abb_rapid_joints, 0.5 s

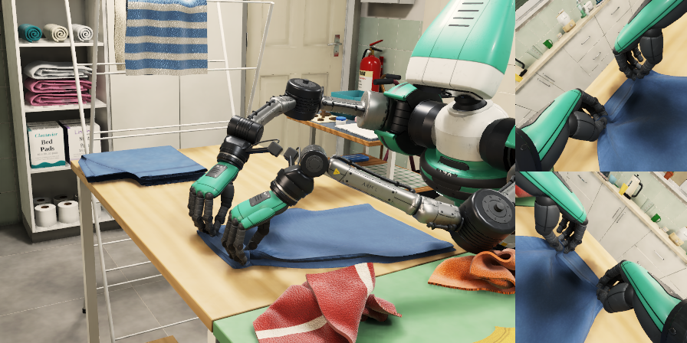R joints 121 29 -105 70 89 -47 28, 737 -89 17, 2 8 -100, 95 31 4, 0, tips 15 49 119, 19 60 125, 3 58 123, -12 56 122, -28 58 109. L joints 90 15 -49 65 50 -72 15, 738 43 18, 1 -8 -100, -93 37 -4, 0, tips 17 -48 120, 23 -60 125, 4 -60 124, -13 -57 122, -28 -58 109. Torso joints 104. Base. Camera 1226 900 478, -49 -82 -29, -86 50 3
T_ROB_R: MoveAbsJ [120.5,28.8,-104.7,70.0,88.5,-47.5,28.3], vmax, fine, tool0;
T_ROB_R: g_MoveTo 0.0;
T_ROB_R: Set_thumb [15.2,49.0,119.4];
T_ROB_R: Set_index [19.3,60.4,125.0];
T_ROB_R: Set_middle [3.5,57.9,123.2];
T_ROB_R: Set_ring [-12.5,56.3,121.7];
T_ROB_R: Set_little [-28.0,58.0,109.4];
T_ROB_L: MoveAbsJ [89.6,15.4,-49.4,65.1,50.1,-72.1,15.4], vmax, fine, tool0;
T_ROB_L: g_MoveTo 0.0;
T_ROB_L: Set_thumb [17.2,-47.5,120.2];
T_ROB_L: Set_index [22.8,-60.1,125.0];
T_ROB_L: Set_middle [3.9,-59.9,124.2];
T_ROB_L: Set_ring [-12.7,-56.5,121.6];
T_ROB_L: Set_little [-27.9,-57.8,109.2];
Set_torso [104.4];
Set_base [0.0,0.0,0.0];

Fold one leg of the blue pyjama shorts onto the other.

T_ROB_R: MoveAbsJ [120.4,28.6,-104.7,69.6,88.8,-48.2,28.0], vmax, fine, tool0;
T_ROB_R: Set_thumb [19.8,72.3,107.0];
T_ROB_R: Set_index [20.2,39.3,117.0];
T_ROB_R: Set_middle [4.1,50.1,120.5];
T_ROB_R: Set_ring [-12.5,54.6,121.7];
T_ROB_R: Set_little [-27.0,56.4,109.4];
T_ROB_L: MoveAbsJ [89.7,15.2,-49.4,64.4,50.2,-72.5,15.2], vmax, fine, tool0;
T_ROB_L: Set_thumb [19.8,-71.3,107.2];
T_ROB_L: Set_index [19.9,-40.3,117.1];
T_ROB_L: Set_middle [4.1,-51.4,121.1];
T_ROB_L: Set_ring [-12.6,-55.8,121.4];
T_ROB_L: Set_little [-27.9,-56.7,109.2];
